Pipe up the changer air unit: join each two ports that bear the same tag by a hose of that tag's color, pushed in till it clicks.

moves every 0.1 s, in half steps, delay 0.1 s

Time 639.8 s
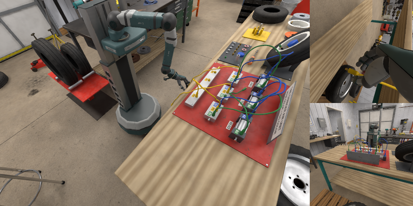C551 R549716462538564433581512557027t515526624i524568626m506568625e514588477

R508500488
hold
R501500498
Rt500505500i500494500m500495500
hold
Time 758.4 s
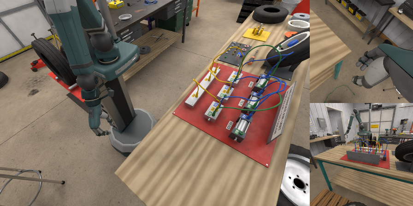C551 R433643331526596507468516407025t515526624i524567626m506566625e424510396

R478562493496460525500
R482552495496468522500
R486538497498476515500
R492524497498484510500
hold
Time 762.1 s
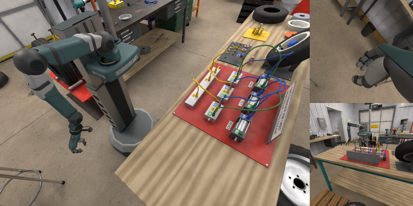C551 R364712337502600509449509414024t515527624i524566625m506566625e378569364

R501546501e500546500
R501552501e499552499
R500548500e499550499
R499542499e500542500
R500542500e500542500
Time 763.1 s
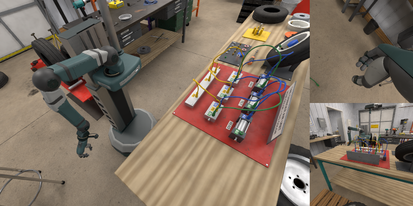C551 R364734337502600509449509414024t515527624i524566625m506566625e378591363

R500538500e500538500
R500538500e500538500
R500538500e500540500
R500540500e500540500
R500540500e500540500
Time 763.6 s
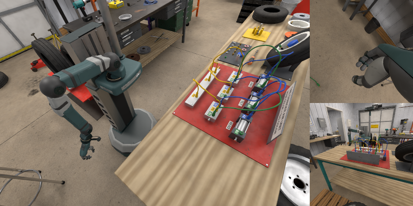C551 R364745337502600509449509414024t515527624i524566625m506566625e378602363

R500540500e500540500
R500538500e500540500
R500538500e500538500
R501534501e500536500
R501536501e500536500
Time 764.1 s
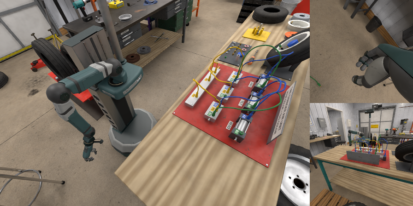C551 R364755337502600509449509414024t515527624i524566625m506566625e378612363

R500536500e500538500
R500538500e500538500
R500536500e500536500
R500534500e500536500
R500534500e500534500
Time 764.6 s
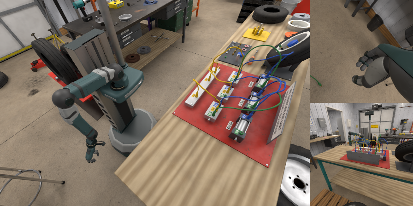C551 R364765337502600509449509414024t515527624i524566625m506566625e378622363

R500534500e500534500
R500534500e500536500
R500534500e500536500
R500534500e500534500
R500534500e500534500
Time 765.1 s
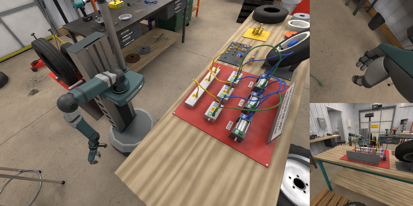C551 R364774337502600509449509414024t515527624i524566625m506566625e378631363

R500534500e500534500
R500534500e500534500
R500532500e500534500
R500530500e501530501
R500522500e503524503
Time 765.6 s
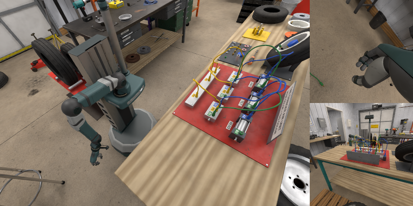C551 R364783337502600509449509414024t515527624i524566625m506566625e378640363

R500514500
hold
hold
hold
hold
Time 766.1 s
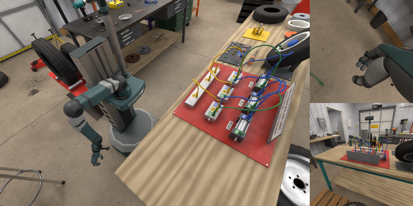C551 R364786337502600509449509414024t515527624i524566625m506566625e378643364

hold
R500506500e500506500
R500512500e500512500
R500520500e500520500
R500526500e500528500
R501536501e500536500
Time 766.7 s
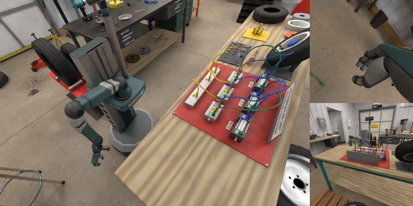C551 R364789337502600509449509414024t515527624i524566625m506566625e378645364

R500542500e500544500
R500550500e499550499
R500548500e499548499
R500544500e499544499
R500534500e500536500
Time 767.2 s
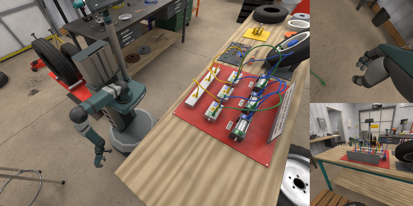C551 R364801337502600509449509414024t515527624i524566625m506566625e378657363

R500534500e500536500
R500536500e500536500
R500538500e500538500
R500536500e500536500
R500532500e500534500
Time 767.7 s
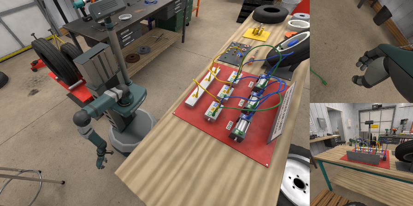C551 R364811337502600509449509414024t515527624i524566625m506566625e378667363

R500530500e500532500
R500532500e500532500
R500534500e500536500
R500538500e500538500
R500540500e500540500
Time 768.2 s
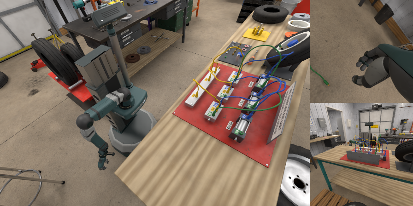C551 R364820337502600509449509414024t515527624i524566625m506566625e378676363

R500540500e500540500
R500538500e500540500
R500534500e500536500
R500532500e500532500
R500532500e500532500
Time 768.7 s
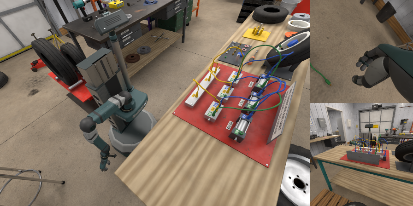C551 R364830337502600509449509414024t515527624i524566625m506566625e378686363

R500536500e500536500
R500538500e500538500
R500538500e500538500
R500536500e500536500
R500536500e500536500
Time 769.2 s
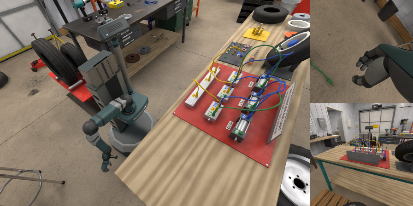C551 R364839337502600509449509414024t515527624i524566625m506566625e378695363

R500536500e500536500
R500534500e500534500
R500532500e500532500
R500532500e500532500
R500534500e500534500
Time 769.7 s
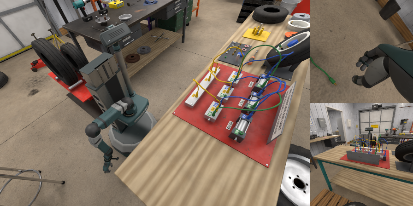C551 R364848337502600509449509414024t515527624i524566625m506566625e378704363

R500534500e500534500
R500534500e500534500
R500532500e500534500
R500532500e501532501
R500534500e501534501
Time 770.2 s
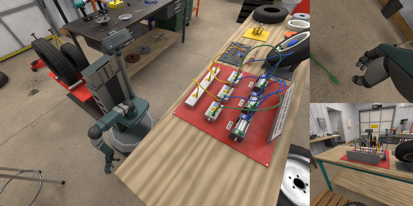C551 R364857337502600509449509414024t515527624i524566625m506566625e378713363

R501532501e501534501
R500526500e501526501
R500518500e501518501
R500510500
hold
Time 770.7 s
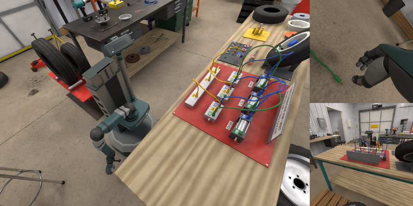C551 R364864337502600509449509414024t515527624i524566625m506566625e378721364

hold
R506522503499500501500
R512544508497498503500
R521568511494498503500
R524578511493496504500
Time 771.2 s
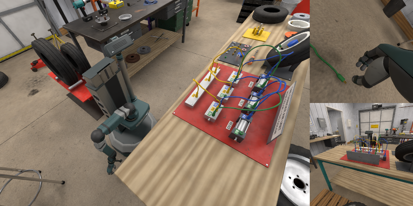C551 R366870338501600508450507414024t515527624i524566625m506566625e378725363

R519570509
R510554505494498503500
R504542502
R501536501497500503500
R500526500499500501500
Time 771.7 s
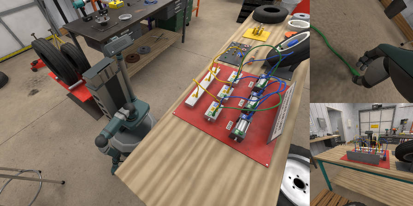C551 R369885339499600504451502413024t515527624i524566625m506566625e378743360

R500518500
R500510500
R500506500
Ri500501501
Ri500502501m500499500
Rt501507499i499499500m500497499
Rt501513497i499496499m500494498
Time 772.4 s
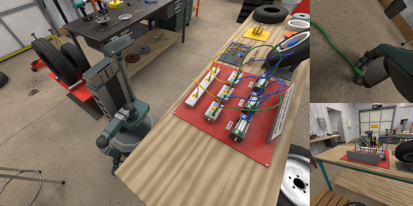C551 R369888339498600502451501413023t515527624i524565625m506566625e378747360

Rt501514497i499495499m500494498
R500504503t500495501i501502501m500503501
R501502504t500492502i501503501m500503501
Rt500498501i500500501m500500501
Rt501509498i500497499m500494499
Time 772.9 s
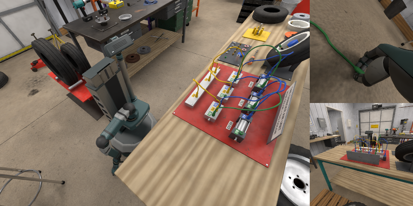C551 R369888339498600502451501413017t515532623i524564625m506564625e379747360

Rt501515496i499494499m500493498
Ri499493498m500494498
Rm500495498
Ri499493498m499494498
hold
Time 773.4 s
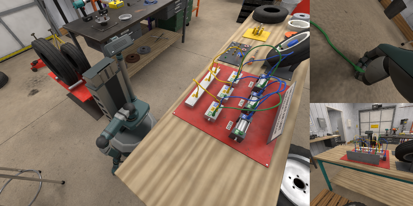C551 R369888339498600502451501413008t516539622i523563625m507560624e379747360

Ri499493498
Rt501508497
hold
hold
R499496501
R497488500
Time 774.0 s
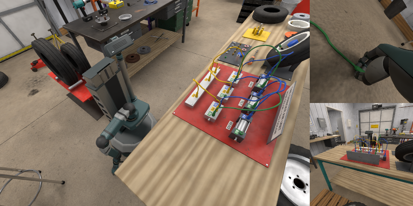C551 R369888339498600502451501413007t516539622i523563625m506559624e379747360

R495478494
R495472491
R498468489500496503500
R498464483500490506500
R501458477502482511500
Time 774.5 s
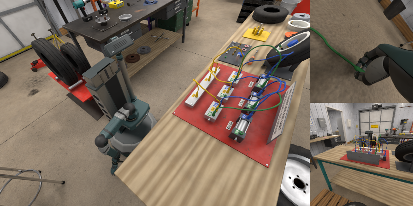C551 R368883337497600503452501412007t516539622i523562625m506558624e379742360

R503450470502472517500
R504448466503468521500
R506448465502466523500
R509448465500466524500t500508497
R510448466500468524500
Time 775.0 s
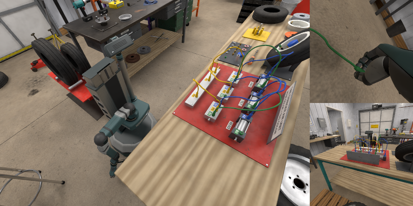C551 R368870330481598502475497403006t516539622i523562625m506558624e383730359

R513448469503468524500
R517446471502466526500
R521446473500466527500
R525446474499468525500
R529446479499468525500
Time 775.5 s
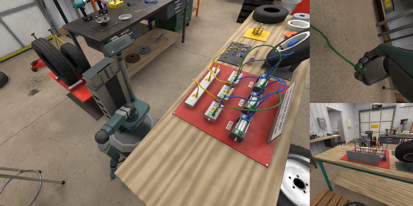C551 R371856321459591494506496400006t516539622i523562625m506558624e389719358

R533446480500468527500
R538446482500468527500
R539448483499468525500
R540448485497470527500
R537448485497470527500
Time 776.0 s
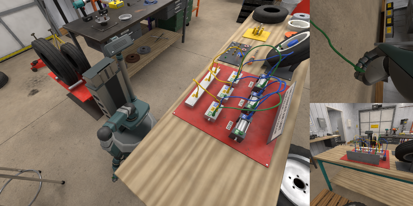C551 R379841316442579478536501407006t516539622i523562625m506558624e398709359

R537448485497470527500
R537450485497472527500
R536454486496474525500
R532458487496478522500
R523468490496482517500
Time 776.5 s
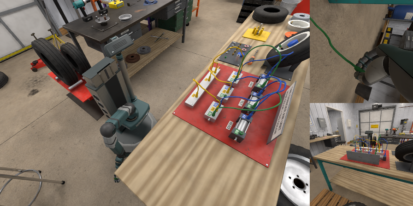C551 R388827311433563460558510419006t516539622i523562625m506558624e406700361

R516478494500488511500
R509490498500494506500
hold
hold
hold
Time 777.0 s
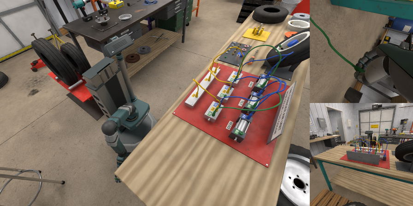C551 R392822309432556453564514425006t516539622i523562625m506558624e409697362

hold
R500496500
R500488500t499508498i499493498e500488500
R500480500e500480500
R500472500e499472499
R500466500e500466500
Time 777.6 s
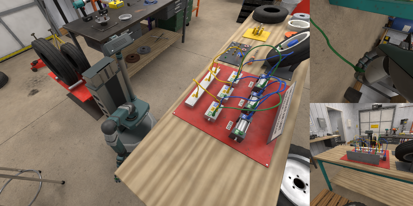C551 R392819309432556453564514425006t515538623i523561624m506558624e409695362

R500456500t501510497e501458501
R500450500e501452504
R500448500t502505499i500498500e501448504
R500452500t501504499i500498500m500497500e500452503
R500456500t500494504i501502503m501500503e500456500
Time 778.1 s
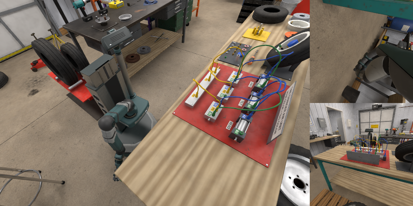C551 R392806309432556453564514425000t515546621i523557623m506555623e409683363

R500458500t500495504i501501502e500458500
R500458500t500497502i501499501m501498501e500458500
R500512500t500501501i500495500m500495500e498512489
Rt500502500i500495500m500496500e499530499
Ri500495500
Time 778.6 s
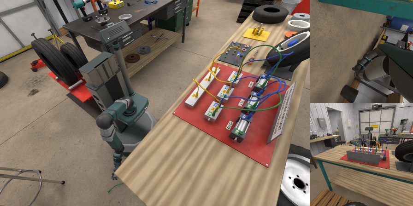C551 R392802309432556453564515425000t515542625i524555626m507552625e409675362

Rt500506498i500498499m500498499
Rt501512496i499495498m499494497
R499504501502502496500i499497498m499495497
R496510501502510487500t500501499i500502500m500502499
R492518500504518475500t500489500i500510500m500511500
